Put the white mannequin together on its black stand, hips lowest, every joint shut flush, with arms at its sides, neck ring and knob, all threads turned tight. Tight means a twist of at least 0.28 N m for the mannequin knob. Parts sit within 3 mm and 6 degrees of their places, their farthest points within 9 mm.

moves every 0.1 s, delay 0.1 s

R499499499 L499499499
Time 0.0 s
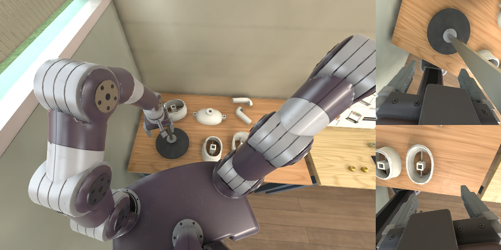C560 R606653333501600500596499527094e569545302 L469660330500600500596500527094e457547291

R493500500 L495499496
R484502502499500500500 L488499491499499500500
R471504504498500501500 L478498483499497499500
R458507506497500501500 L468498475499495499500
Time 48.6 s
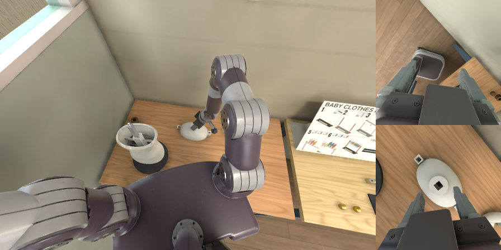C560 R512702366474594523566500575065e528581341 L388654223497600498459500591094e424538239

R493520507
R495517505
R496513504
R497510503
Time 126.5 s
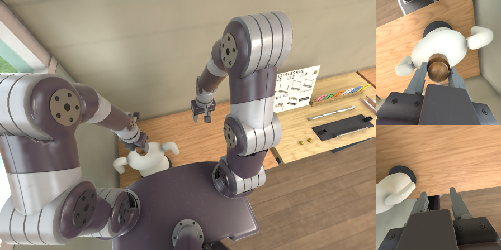C560 R516655348499600504596500529048e527539309 L447664311500600500403500524040e447544280

hold
hold
L501499498500513500494
L501499498500535500500
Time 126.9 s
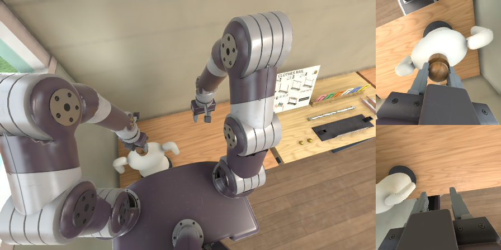C560 R516655348499600504596500529048e527539309 L447664311500600500408500538040e447544280

L501499498500550500500
L501499498500555500500
L501499498500556500500
L501499498500555500500
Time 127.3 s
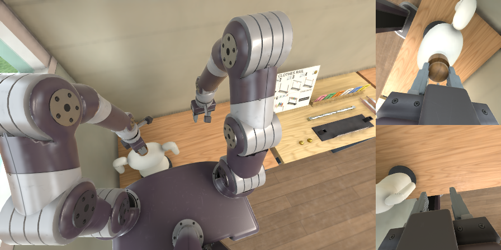C560 R516655348499600504596500529048e527539309 L447664311500600500455500590040e447544280

L501499498500555500500
L501499498500556500500
L501499498500556500500
L501499499500555500500
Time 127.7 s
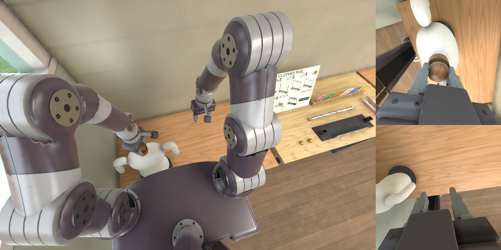C560 R516655348499600504596500529048e527539309 L448664310500600500537500593040e447544280

L501499499500555500500
L501499499500555500500
L501499499500555500500
L501499499500556500500
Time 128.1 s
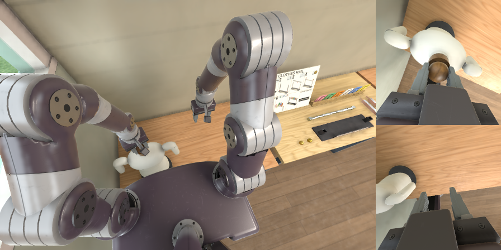C560 R516655348499600504596500529048e527539309 L448664310500600500593500536040e447544280

L501499499500556500500
L501499499500555500500
L501499499500555500500
L501499499500556500500
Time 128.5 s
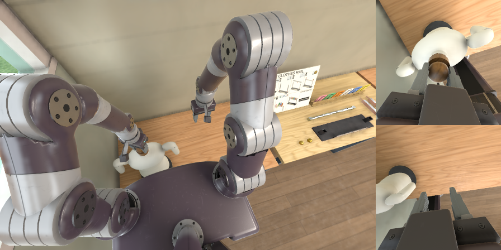C560 R516655348499600504596500529048e527539309 L447664310500600500589500455040e447544280

L501499499500556500500
L501499499500555500500
L501499499500555500500
L501499499500555500500
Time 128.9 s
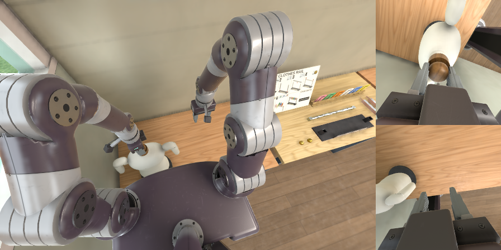C560 R516655348499600504596500529048e527539309 L447664310500600500516500401040e447544280

L501499499500555500500
L501499499500556500500
L501499499500556500500
L501499499500555500500
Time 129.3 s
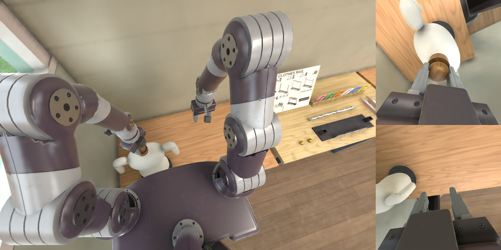C560 R516655348499600504596500529048e527539309 L447664311500600500446500416040e447544280

L502499499500555500500
L502499499500556500500
L501499499500543500500
L501499498500521500500
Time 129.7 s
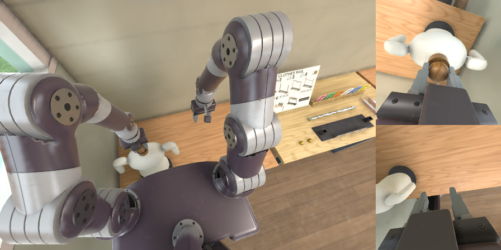C560 R516655348499600504596500529048e527539309 L447664311500600500403500477040e447544281

hold
hold
L501499498500499500510
L501499498500499500508
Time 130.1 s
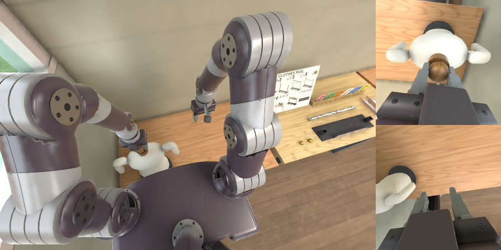C560 R516655348499600504596500529048e527539309 L447664311500600500402500481050e447544280

hold
hold
L499500500500496500500
L499500499500477500500
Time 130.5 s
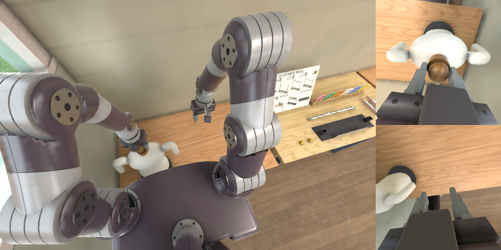C560 R516655348499600504596500529048e527540309 L447664311500600500402500479048e447544281

L500499498500456500500
L500499498501447500500
L500499498501445500500
L500499498500444500500
